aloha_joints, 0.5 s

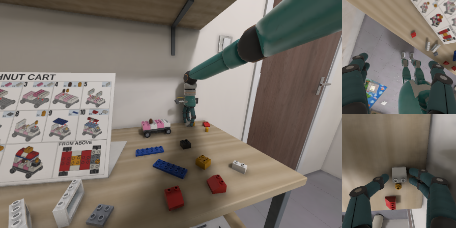R joints 79 76 -82 49 106 -73 21, 525 -578 24, -1 0 -100, 85 -53 -1, 43, tips 0 -31 146, 12 29 147, -12 29 147. L joints 112 71 -59 98 110 -111 149, 456 220 342, 0 0 -100, 0 -100 0, 126, tips 0 75 145, 12 -74 147, -12 -74 147. Torso joints 448. Base. Head -46 15. Camera 170 -67 237, 67 -69 -27, -72 -70 0
[1.948, 1.231, -1.026, 1.712, 1.921, -1.933, 2.595, 1.00, 0.000, 0.075, 0.145, 0.012, -0.074, 0.147, -0.012, -0.074, 0.147, 1.383, 1.321, -1.428, 0.857, 1.857, -1.273, 0.365, 0.34, 0.000, -0.031, 0.146, 0.012, 0.029, 0.147, -0.012, 0.029, 0.147, 0.448, 0.000, 0.000, 0.000, -0.801, 0.268]

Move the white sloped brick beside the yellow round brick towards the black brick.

[1.947, 1.231, -1.027, 1.712, 1.921, -1.932, 2.594, 1.00, 0.000, 0.075, 0.145, 0.012, -0.074, 0.147, -0.012, -0.074, 0.147, 1.376, 1.314, -1.426, 0.850, 1.856, -1.267, 0.362, 0.26, 0.000, -0.026, 0.146, 0.012, 0.025, 0.147, -0.012, 0.025, 0.147, 0.448, 0.000, 0.000, 0.000, -0.799, 0.269]
